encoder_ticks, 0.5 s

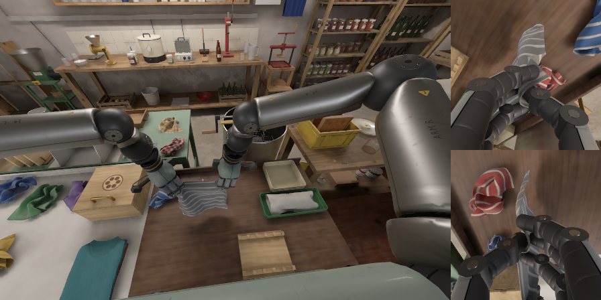R joints 108 26 -112 117 -59 8 1, 447 -33 264, 0 20 -98, -100 0 0, 0, tips 0 -6 145, 23 -1 144, 0 11 148, -23 -2 145. L joints 105 46 -108 123 -67 8 22, 442 148 267, 0 -20 -98, 82 56 -12, 0, tips 0 2 145, 23 4 144, 0 -13 149, -23 -2 145. Torso joints 853. Base. Camera 135 -8 779, 68 -8 -73, -11 -99 0
3274,2343,779,3377,1376,2138,2058,0,0,-6,145,23,-1,144,0,11,148,-23,-2,145,3242,2574,820,3448,1284,2135,2294,0,0,2,145,23,4,144,0,-13,149,-23,-2,145,853,0,0,2048

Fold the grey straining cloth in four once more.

3274,2343,778,3378,1376,2137,2057,0,0,4,140,23,0,144,0,0,144,-23,-3,144,3267,2486,797,3417,1235,2155,2244,0,0,-9,140,23,4,144,0,1,144,-23,1,144,853,0,0,2048
